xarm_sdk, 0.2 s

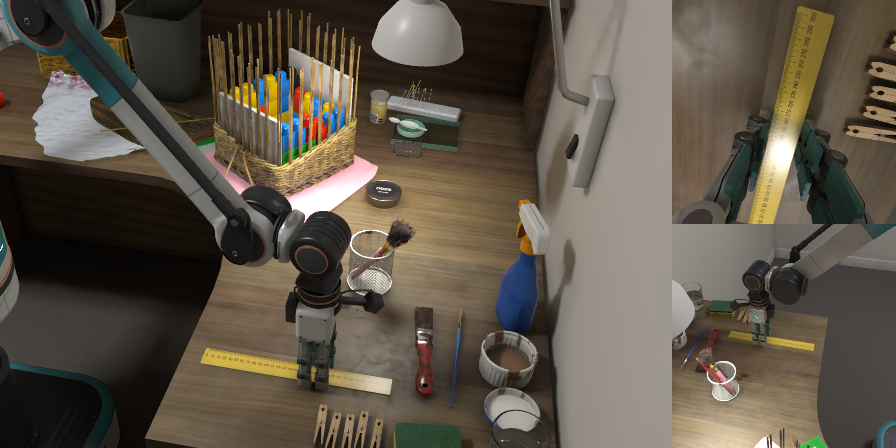R 773 -120 771, 0 0 -100, 0 -100 0, 33. Camera 905 -893 1661, -11 78 -61, 98 17 4
arm.set_servo_cartesian([773.1, -120.4, 771.0, -179.9, -0.1, -0.2])
arm.set_gripper_position(237)

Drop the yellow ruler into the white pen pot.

arm.set_servo_cartesian([774.0, -119.0, 779.1, -179.8, -0.5, 0.0])
arm.set_gripper_position(212)
